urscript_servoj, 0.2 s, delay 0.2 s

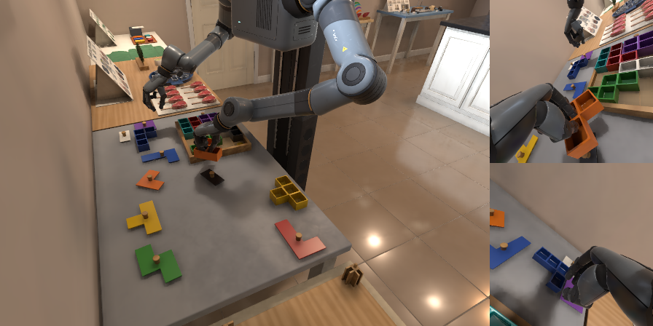R joints -31 42 -17 126 -1 -54 51, 386 -324 131, 1 1 -100, 97 -23 1, 15, tips 16 31 123, 25 63 125, 6 62 125, -13 41 67. L joints 27 59 -81 120 12 -27 35, 377 48 106, 5 -8 -100, -49 87 -10, 0, tips 17 -38 123, 24 -54 125, 6 -54 124, -13 -42 57. Torso joints 889. Base. Camera 801 772 674, -50 -62 -61, -77 63 0
servoj([-0.5414, 0.7324, -0.2895, 2.1990, -0.0233, -0.9348, 0.8867]) # right
rq_move(215) # right
set_thumb([0.016, 0.031, 0.123]) # right
set_index([0.025, 0.063, 0.125]) # right
set_middle([0.006, 0.062, 0.125]) # right
set_ring([-0.013, 0.041, 0.067]) # right
servoj([0.4635, 1.0375, -1.4190, 2.0909, 0.2049, -0.4653, 0.6038]) # left
rq_move(255) # left
set_thumb([0.017, -0.038, 0.123]) # left
set_index([0.024, -0.054, 0.125]) # left
set_middle([0.006, -0.054, 0.124]) # left
set_ring([-0.013, -0.042, 0.057]) # left
set_torso([0.889])
set_base([0.000, 0.000, 0.0000])

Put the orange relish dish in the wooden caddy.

servoj([-0.5426, 0.7340, -0.2875, 2.2010, -0.0214, -0.9349, 0.8866]) # right
set_index([0.024, 0.063, 0.125]) # right
servoj([1.0145, 0.7503, -1.8255, 1.9490, 0.6517, -0.2989, 0.2916]) # left
set_thumb([0.022, -0.068, 0.108]) # left
set_index([0.023, -0.037, 0.117]) # left
set_middle([0.006, -0.040, 0.116]) # left
set_ring([-0.013, -0.041, 0.057]) # left
set_torso([0.888])
set_base([0.000, 0.000, -0.0003])
